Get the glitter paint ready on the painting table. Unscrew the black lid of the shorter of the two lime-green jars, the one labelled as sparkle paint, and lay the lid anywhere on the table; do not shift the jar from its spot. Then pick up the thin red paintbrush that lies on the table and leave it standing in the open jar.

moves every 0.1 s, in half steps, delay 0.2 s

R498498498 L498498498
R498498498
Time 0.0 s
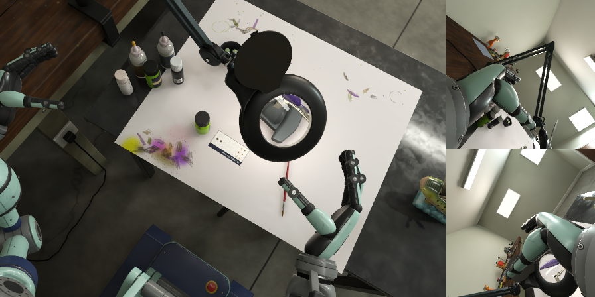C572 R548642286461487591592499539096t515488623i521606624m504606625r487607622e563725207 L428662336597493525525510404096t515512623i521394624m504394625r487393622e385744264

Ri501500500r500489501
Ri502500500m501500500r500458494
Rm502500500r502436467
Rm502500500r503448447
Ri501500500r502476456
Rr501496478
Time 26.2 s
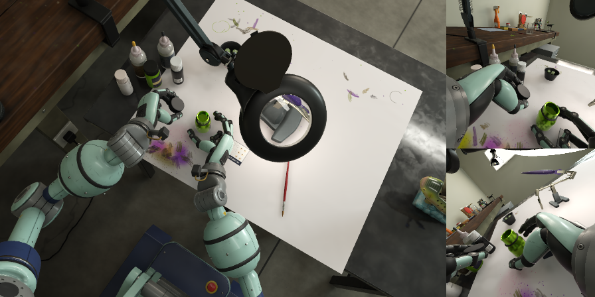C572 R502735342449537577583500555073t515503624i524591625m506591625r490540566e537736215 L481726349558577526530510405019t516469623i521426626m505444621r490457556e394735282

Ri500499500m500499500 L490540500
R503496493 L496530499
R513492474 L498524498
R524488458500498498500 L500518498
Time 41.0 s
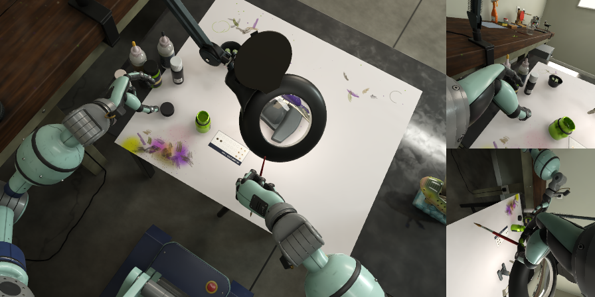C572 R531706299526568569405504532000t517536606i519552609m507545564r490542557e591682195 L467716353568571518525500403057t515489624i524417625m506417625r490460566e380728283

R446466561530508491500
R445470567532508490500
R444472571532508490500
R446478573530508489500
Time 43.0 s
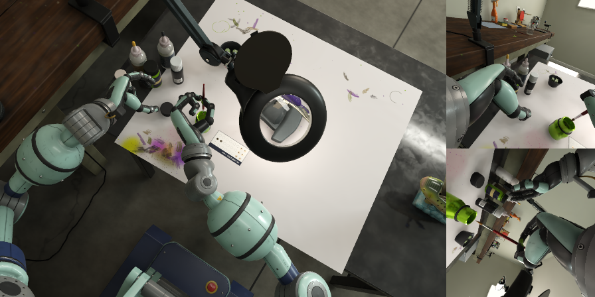C572 R501695345549505587413497549000t518536607i519552609m507545564r490542557e553706232 L467716353568571518525500403057t515489624i524417625m506417625r490460566e380728283

R498538498
R498538498498500502500
R498534498
R498532498498500502500
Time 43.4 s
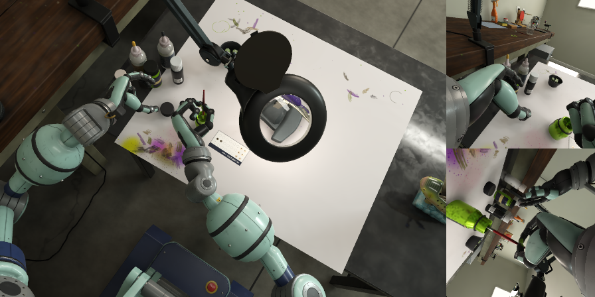C572 R501704345549507587413498549000t518536607i519552609m507545564r490542557e551711230 L467716353568571518525500403057t515489624i524417625m506417625r490460566e380728283

R498528498
R497520495
R499510496
R498502498498500500500
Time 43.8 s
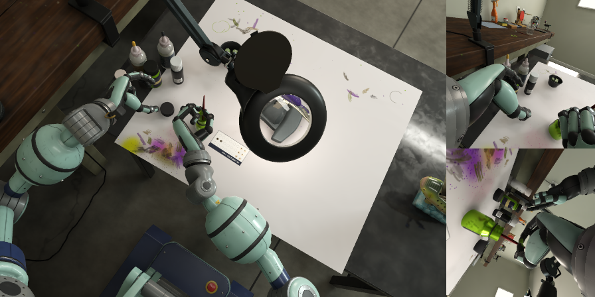C572 R501712345549509587413498549000t518536607i519552609m507545564r490542557e550715228 L467716353568571518525500403057t515489624i524417625m506417625r490460566e380728283

hold
hold
R498500498t500504499i500497498
Rt500501499i500499499
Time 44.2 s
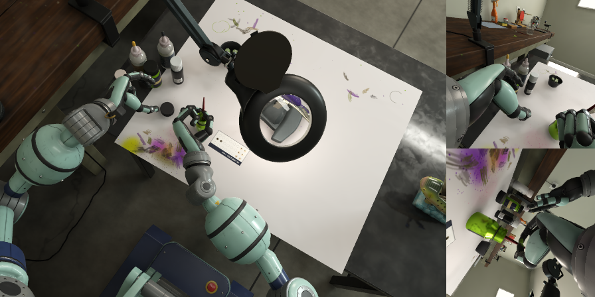C572 R501713345549510587413498549000t518536607i519552609m506545564r490542557e550715228 L467716353568571518525500403057t515489624i524417625m506417625r490460566e380728283

Rt500499500i500501500
hold
Rt500499500
Rt500497500i500506500m500499503r500499503
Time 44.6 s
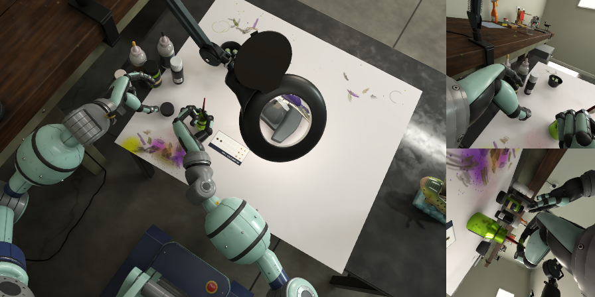C572 R501714345549510587413498549000t518536607i519552608m507545564r490542557e550715228 L467716353568571518525500403057t515489624i524417625m506417625r490460566e380728283

Rt500493501i499509500m500500506r500499505
Rt499491500i498511499m500500506r500498506
Rt499490501i498511500m500500506r500499506
R497498493t498490500i498511499m500499504
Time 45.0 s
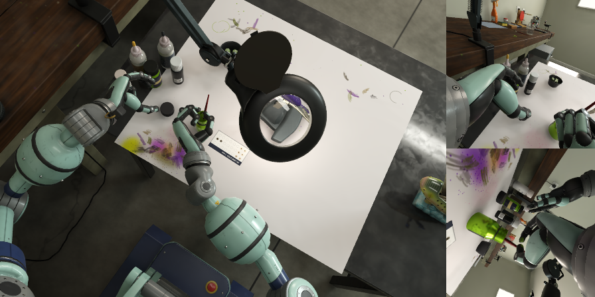C572 R501714345549510587413498549003t518533607i519557608m507544567r490541559e550715228 L467716353568571518525500403057t515489624i524417625m506417625r490460566e380728283

R485494471t497489502i498511500m500499503
R473486446500500502500t498493500
R472476434495500503500t499497499r500500501e518496489
R478468433489500506500t501501498
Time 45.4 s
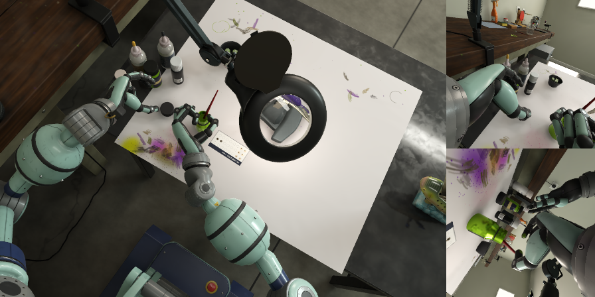C572 R499713343548510587413498549022t516520608i517571608m507543573r490540565e550716227 L467716354568571518525500403057t515489624i524417625m506417625r490460566e380728283

R486460434484500507500
R490458435484502509500
R489454437484502509500
R491458441484500509500
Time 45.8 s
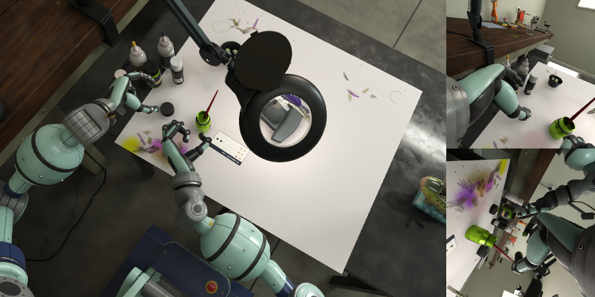C572 R495708329547518586413498548026t516518607i516575608m507543574r490540566e555714225 L467716353568571518525500403057t515489624i524417625m506417625r490460566e380728283

R493474462489500506500
R497490485
hold
hold
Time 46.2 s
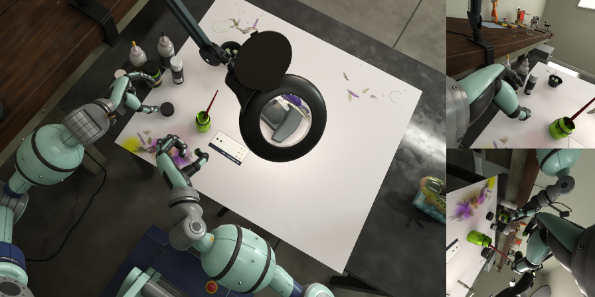C572 R493701318546530584413498549026t516518606i516575608m507543574r490540566e558710226 L467716353568571518525500403057t515489624i524417625m506417625r490460566e380728283

hold
hold
hold
hold
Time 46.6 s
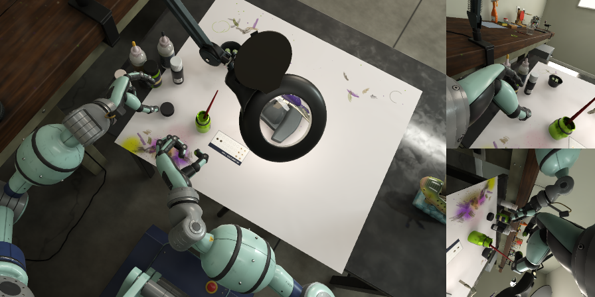C572 R493701318546530583413498549026t516518606i516575608m507543574r490540566e558710226 L467716353568571518525500403057t515489624i524417625m506417625r490460566e380728283

hold
hold
hold
hold
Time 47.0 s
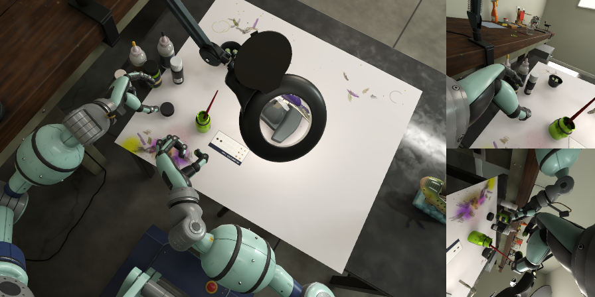C572 R493701318546530583413498549026t516518606i516575608m507543574r490540566e558710226 L467716353568571518525500403057t515489624i524417625m506417625r490460566e380728283

hold
hold
hold
hold
